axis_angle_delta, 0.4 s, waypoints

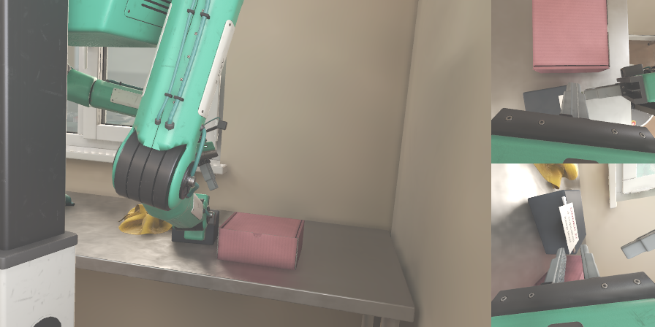R 483 12 867, 89 35 -30, 28 10 95, 24. L 531 12 951, 1 -47 -88, -100 -3 0, 0. Base. Camera -540 -558 1187, 91 40 -14, 41 -91 7

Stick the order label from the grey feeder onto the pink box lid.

right position: 1.8 0.7 -0.9; rotation: 0.38 -0.92 0.01 6.9
left position: 0.0 0.1 0.0; gripper: 0.0
base: 0.0 0.0 0.0
